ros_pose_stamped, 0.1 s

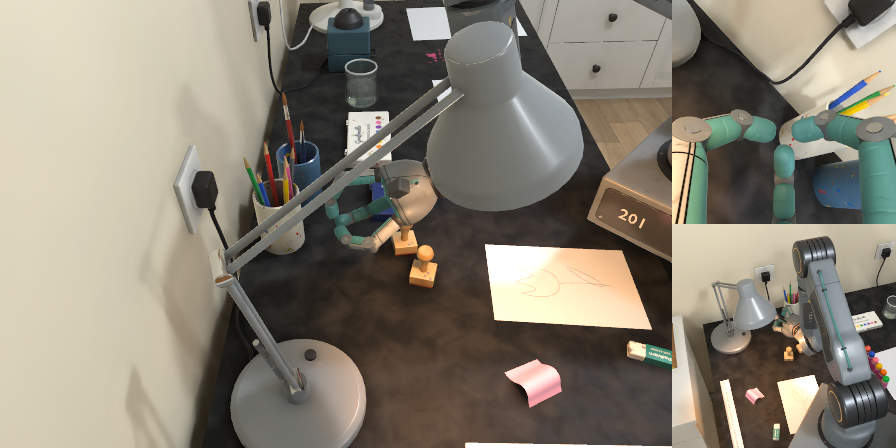R 454 -347 104, 73 -54 -42, -50 -84 21, 16, tips 0 -16 133, 14 8 133, -14 8 133. Camera 801 68 624, -47 -55 -69, -73 68 -5
pose: {position: {x: 0.4541, y: -0.3471, z: 0.1035}, orientation: {x: 0.825, y: -0.166, z: 0.490, w: 0.228}}
gripper: {position: 0.0164}
thumb: {thumb_x: 0.0000, thumb_y: -0.0163, thumb_z: 0.1329}
index: {index_x: 0.0140, index_y: 0.0077, index_z: 0.1328}
middle: {middle_x: -0.0141, middle_y: 0.0084, middle_z: 0.1325}

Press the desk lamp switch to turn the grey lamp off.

pose: {position: {x: 0.4874, y: -0.3152, z: 0.0911}, orientation: {x: 0.886, y: -0.034, z: 0.435, w: 0.156}}
gripper: {position: 0.0163}
thumb: {thumb_x: 0.0000, thumb_y: -0.0162, thumb_z: 0.1329}
index: {index_x: 0.0137, index_y: 0.0080, index_z: 0.1331}
middle: {middle_x: -0.0138, middle_y: 0.0082, middle_z: 0.1326}
